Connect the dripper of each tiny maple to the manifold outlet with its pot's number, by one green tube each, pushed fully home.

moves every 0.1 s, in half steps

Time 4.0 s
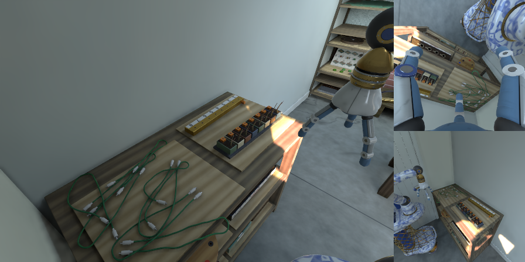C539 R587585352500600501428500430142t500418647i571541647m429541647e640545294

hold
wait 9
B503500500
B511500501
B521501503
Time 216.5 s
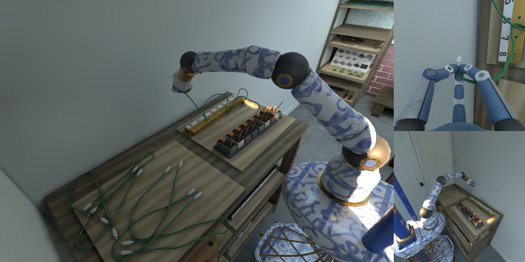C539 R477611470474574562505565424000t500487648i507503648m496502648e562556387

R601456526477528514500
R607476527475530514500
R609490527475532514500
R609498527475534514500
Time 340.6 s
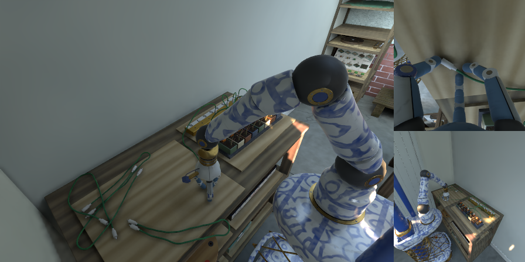C539 R506663372500600500490500599036t500452646i514508647m487507647e558543346

Rt500501500
R500502498t500502501
Rt500504502
Rt500504502
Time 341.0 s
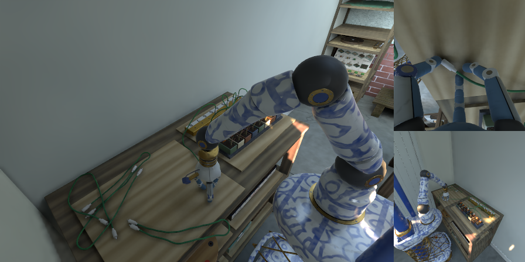C539 R506663372500600501490500599035t500453647i514508647m487507647e558543345

hold
R500502502500500500500
Rt500502499
Rt500501498i493496500m506497500
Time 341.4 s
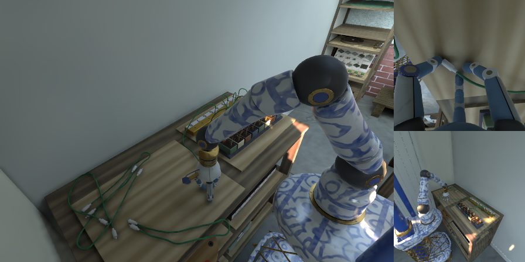C539 R506663372500600500490500599035t500454648i514508647m487507647e558543346

Rt500500497
Rt500499497m505497500
hold
Rt500499501
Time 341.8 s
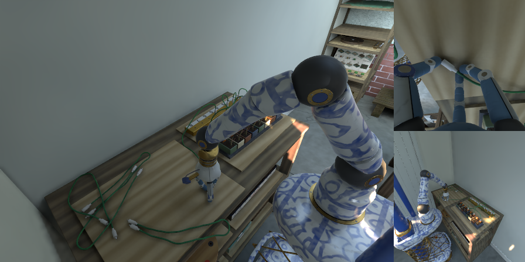C539 R506664372500600500490500599027t500453644i507504647m492504647e558543346

Rt500501503
Rt500501503
hold
hold
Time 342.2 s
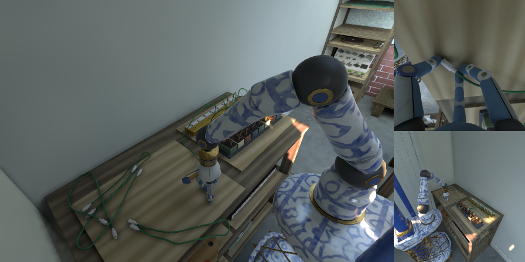C539 R506664372500600500490500599027t500453647i507504647m492504647e558543346

hold
R500498504480500498500
R501496508457500496500
R499498512441500493500
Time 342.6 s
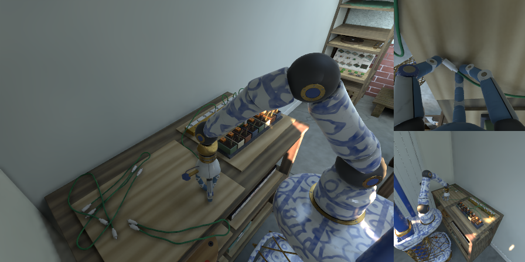C539 R507663372502599486490514598026t500453647i507504647m492504647e557544353

R497498510433500494500
R497500510429500494500
R499502512431500494500
R499502508443500495500
